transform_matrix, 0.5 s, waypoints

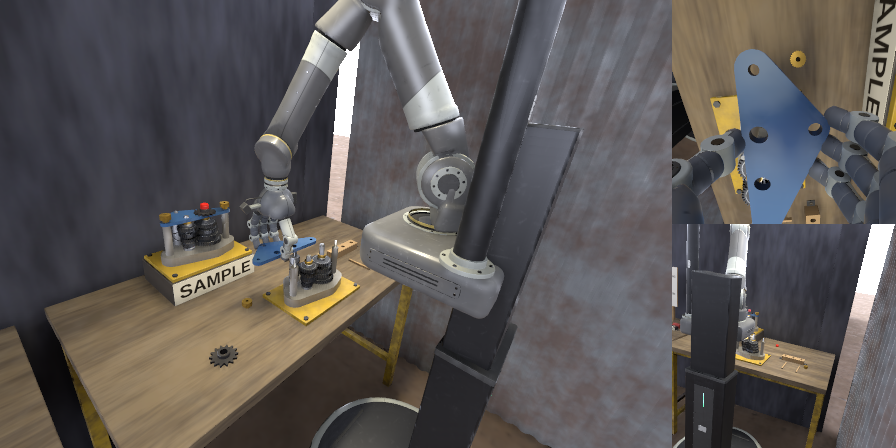R 439 153 193, 3 -3 -100, 99 -12 4, 72, tips 0 -50 175, 30 47 178, 0 46 178, -30 36 178. Base. Camera -159 665 589, 56 -74 -37, -77 -63 9
matrix: 0.118 0.992 0.032 0.439 0.993 -0.117 -0.035 0.153 -0.031 0.035 -0.999 0.193; gripper: 0.072; thumb: 0.000 -0.050 0.175; index: 0.030 0.047 0.178; middle: 0.000 0.046 0.178; ring: -0.030 0.036 0.178
base: 0.000 0.000 0.000

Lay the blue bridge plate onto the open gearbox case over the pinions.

matrix: 0.059 0.998 0.032 0.415 0.998 -0.059 0.005 0.060 0.007 0.031 -0.999 0.208; gripper: 0.057; thumb: 0.000 -0.023 0.170; index: 0.030 0.033 0.176; middle: 0.000 0.031 0.176; ring: -0.030 0.021 0.174
